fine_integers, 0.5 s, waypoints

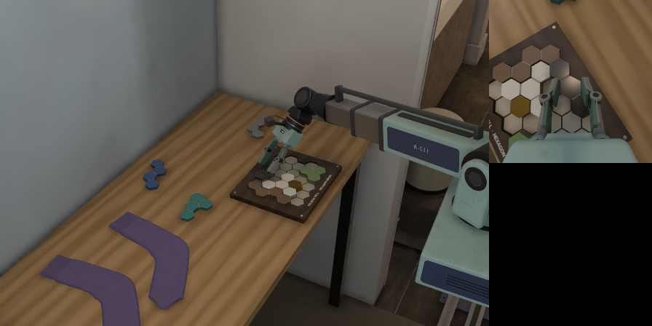R 685 -152 49, 32 53 -78, 85 -52 0, 37. Base. Camera 41 1274 1194, 37 -72 -59, -89 -46 0
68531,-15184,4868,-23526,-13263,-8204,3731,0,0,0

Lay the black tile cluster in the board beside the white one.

68547,-15184,3778,-23524,-13261,-8200,2557,1,4,0
